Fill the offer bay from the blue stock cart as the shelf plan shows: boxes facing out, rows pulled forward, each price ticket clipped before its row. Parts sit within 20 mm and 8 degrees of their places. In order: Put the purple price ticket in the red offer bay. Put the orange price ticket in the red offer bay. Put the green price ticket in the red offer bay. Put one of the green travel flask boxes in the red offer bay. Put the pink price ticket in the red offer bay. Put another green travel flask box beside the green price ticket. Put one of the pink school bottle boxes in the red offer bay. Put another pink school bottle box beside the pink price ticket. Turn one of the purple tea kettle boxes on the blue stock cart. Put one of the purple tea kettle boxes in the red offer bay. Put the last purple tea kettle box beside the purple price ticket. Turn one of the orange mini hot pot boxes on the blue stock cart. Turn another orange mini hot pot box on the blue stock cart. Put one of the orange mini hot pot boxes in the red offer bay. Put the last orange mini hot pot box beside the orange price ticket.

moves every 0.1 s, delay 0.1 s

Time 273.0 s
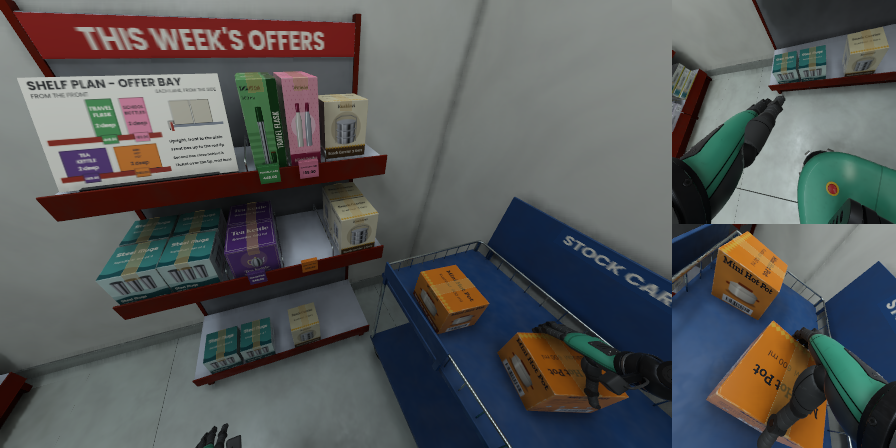C538 R638655305500600500491500600096t515466608i520626610m503625613r487624610l472617592e621567210 L435702266531595496571474435029t556396575i526357597m504347602r482355597l460377585e391587220 E500536

R486501495500480500500
R486501496500481500500
R487501495500481500500
R488501496500481501500
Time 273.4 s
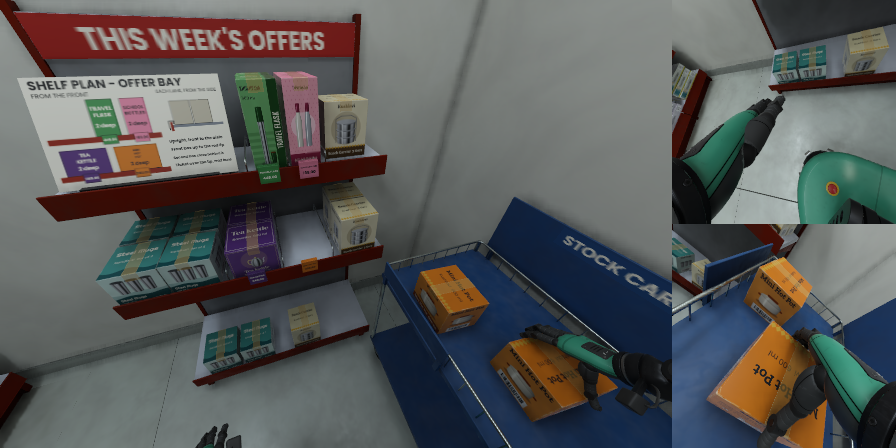C538 R633654303500600500465500594096t515466608i520626611m503624613r487624610l472617592e620570210 L435702266531595496571474435029t556396575i526357597m504347602r482355597l460377585e391587220 E500536

R489501495500481501500
R489501496500481500500e501502509
R490501496500480500500e502500510
R491501497499480500500
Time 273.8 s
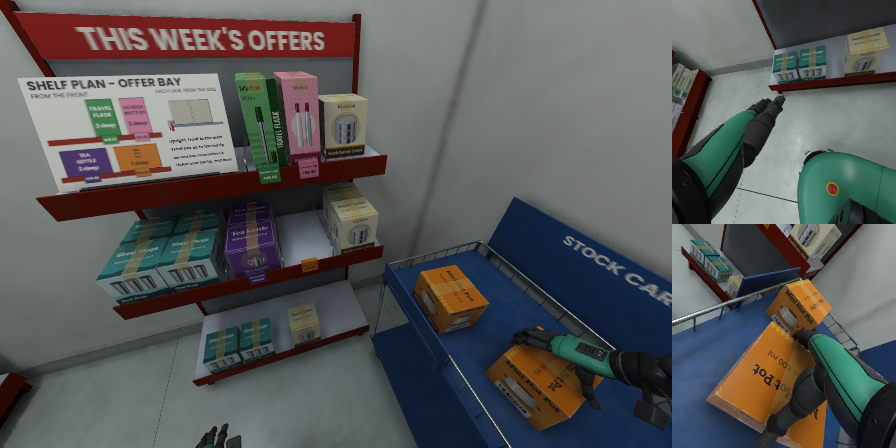C538 R628655301500600501443500582096t515465608i520626611m503624613r487624610l472617592e619572212 L435702266531595496571474435029t556396575i526357597m504347602r482355597l460377585e391587220 E500536

R490502497499481501500t498504502i502496502
R491502497500481501500
R491501497500481501500
R493501497500480500500
